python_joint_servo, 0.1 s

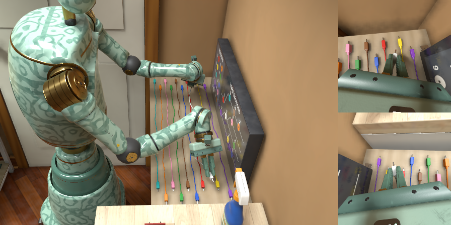R joints 36 4 -20 82 22 -139 -44, 535 -304 71, 13 -67 -73, -98 -22 3, 11. L joints 42 5 -24 70 19 -124 -58, 578 296 49, 19 63 -76, 92 -38 -9, 11. Torso joints 328. Base. Camera 257 -1037 1026, 11 74 -66, 99 -12 4
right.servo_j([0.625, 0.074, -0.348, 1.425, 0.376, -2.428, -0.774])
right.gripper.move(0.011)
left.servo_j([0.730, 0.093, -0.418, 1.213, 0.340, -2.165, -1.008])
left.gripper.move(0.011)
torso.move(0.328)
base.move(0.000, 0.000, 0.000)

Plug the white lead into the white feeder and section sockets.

right.servo_j([0.602, 0.084, -0.401, 1.508, 0.406, -2.419, -0.854])
right.gripper.move(0.000)
left.servo_j([0.676, 0.182, -0.429, 1.399, 0.480, -2.137, -1.252])
left.gripper.move(0.000)
